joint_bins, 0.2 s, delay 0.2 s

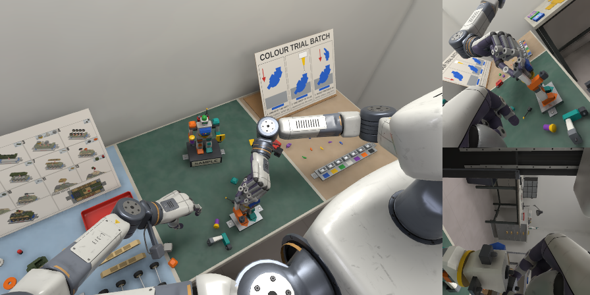R joints 54 32 -81 93 128 -70 -149, 366 35 160, -5 80 -60, -98 7 17, 4, tips 16 34 124, 16 61 125, 7 45 63, -10 43 56, -22 42 51. L joints 90 71 -127 115 -37 30 89, 383 203 153, 2 -26 -97, -9 96 -26, 27, tips 15 -18 124, 15 -76 125, 7 -44 74, -10 -40 66, -21 -39 59. Torso joints 804. Base. Camera 40 340 960, 51 -34 -79, -50 -87 5

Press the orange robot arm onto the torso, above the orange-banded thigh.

127 127 128 126 128 127 125 0 128 128 128 128 128 128 128 128 128 128 128 128 128 128 128 128 128 128 128 128 128 128 71 128 128 128 128 128 128 128 128 128 128 128 128 128 128 128 128 128 128 128
